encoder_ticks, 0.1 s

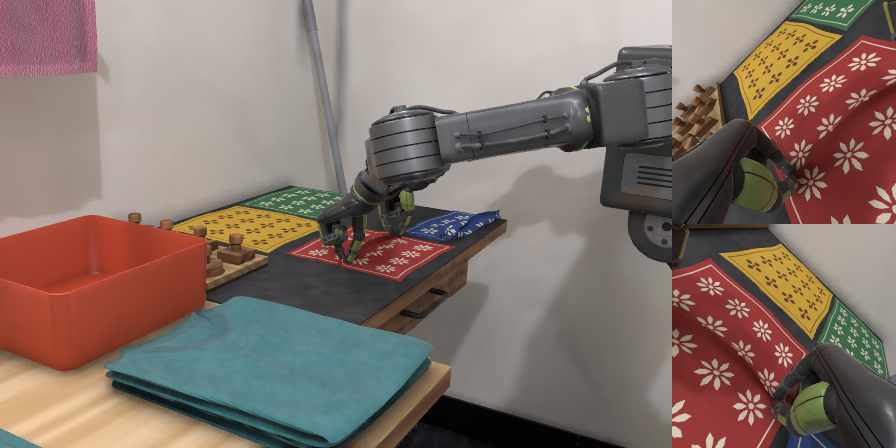R joints 73 24 -91 91 42 -64 66, 553 -35 775, -1 1 -100, 98 19 -1, 0, tips 15 37 124, 18 51 123, 7 45 63, -10 43 56, -22 42 51. L joints 77 44 -97 101 -138 59 -110, 540 173 774, -1 -1 -100, -100 5 1, 0, tips 16 -37 123, 18 -52 124, 7 -45 63, -10 -43 56, -22 -42 51. Torso joints 343. Base. Camera -176 1244 1201, 55 -79 -27, -82 -57 2
2880,2326,1017,3079,2520,1322,2803,0,15,37,124,18,51,123,7,45,63,-10,43,56,-22,42,51,2928,2553,940,3200,482,2715,802,0,16,-37,123,18,-52,124,7,-45,63,-10,-43,56,-22,-42,51,343,0,0,2048

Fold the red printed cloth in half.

2884,2328,1019,3085,2522,1316,2804,0,17,53,118,19,41,119,7,44,63,-11,43,56,-21,41,51,2933,2556,942,3206,486,2720,800,0,17,-49,119,19,-39,119,7,-45,62,-10,-43,56,-21,-42,51,343,0,0,2048
